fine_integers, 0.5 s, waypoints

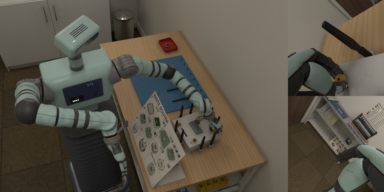R 477 42 348, 0 0 -100, 100 0 0, 81, tips 13 -10 103, 18 89 104, 3 90 105. L 343 657 65, -8 9 -99, -78 -62 1, 13, tips 14 -25 104, 18 -51 106, 4 -51 106. Base. Camera 1029 -122 1405, -61 28 -74, 40 92 2
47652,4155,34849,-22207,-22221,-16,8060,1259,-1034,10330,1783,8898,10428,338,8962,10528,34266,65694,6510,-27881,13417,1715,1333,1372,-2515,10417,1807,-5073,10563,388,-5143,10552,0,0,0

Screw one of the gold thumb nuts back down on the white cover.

47591,4115,34890,-22200,-22224,24,8060,1258,-1031,10331,1784,8896,10429,337,8961,10529,34266,65694,6510,-27258,14614,1557,1842,1337,-2227,10430,1820,-5355,10562,379,-5443,10573,51,2,1
